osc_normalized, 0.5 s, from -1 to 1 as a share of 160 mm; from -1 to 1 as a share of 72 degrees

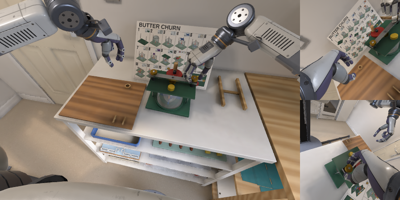R 558 -77 179, 0 0 -100, -43 90 0, 31, tips 15 24 124, 24 70 125, 6 70 125, -10 40 66, -21 39 60. L 532 240 231, 0 0 -100, -95 32 0, 30, tips 15 -24 124, 24 -69 125, 6 -70 126, -10 -40 66, -21 -39 59. Base. Head 12 51. Camera 125 16 531, 62 13 -77, 21 -98 0

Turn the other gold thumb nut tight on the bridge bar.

[0.000, 0.002, 0.000, 0.005, 0.002, 0.342, 0.48, -0.006, -0.004, 0.001, 0.000, 0.003, 0.001, 0.000, -0.030, 0.000, 0.000, 0.000, 0.000, 0.000, 0.000, 0.000, 0.000, 0.000, 0.000, 0.000, 0.000, 0.000, 0.36, 0.000, 0.000, 0.000, 0.000, 0.000, 0.000, 0.000, 0.000, 0.000, 0.000, 0.000, 0.000, 0.000, 0.000, 0.000, 0.000, 0.000, 0.000, 0.000, 0.000]
